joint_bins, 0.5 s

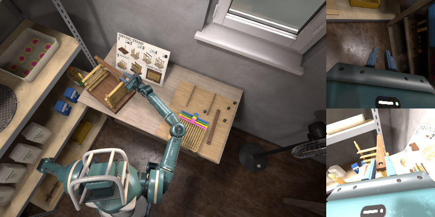R joints 92 18 -83 65 -65 23 154, 679 69 783, 53 82 -21, 84 -55 0, 26. L joints 19 62 -113 106 -42 -66 -3, 183 339 215, 62 13 -77, 63 -66 40, 22. Torso joints 292. Base. Camera 77 -244 1850, 35 3 -93, 9 -100 0

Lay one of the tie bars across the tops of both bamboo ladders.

120 129 130 130 129 122 122 0 128 128 128 128 128 128 128 52 128 128 128 128
